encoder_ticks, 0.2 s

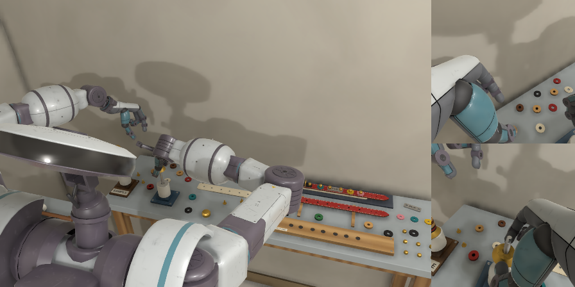R joints 95 18 -86 96 41 -64 93, 746 207 976, -2 39 -92, 100 1 -1, 23, tips 25 28 134, 25 87 135, 9 56 79. L joints 124 56 -112 82 109 -42 11, 846 334 1081, -8 -27 -96, -97 24 1, 29, tips 21 -24 153, 22 -92 155, 9 -54 93. Torso joints 497. Camera -344 -437 1934, 78 28 -57, 29 -95 -7
3129,2251,1065,3137,2514,1321,3102,23,25,28,134,25,87,135,9,56,79,3456,2684,776,2985,3286,1574,2170,29,21,-24,153,22,-92,155,9,-54,93,497

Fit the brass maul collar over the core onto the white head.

3115,2250,1060,3129,2499,1332,3105,8,26,42,130,27,73,130,9,56,78,3453,2684,776,2985,3286,1575,2170,28,22,-24,153,22,-92,155,9,-54,92,498
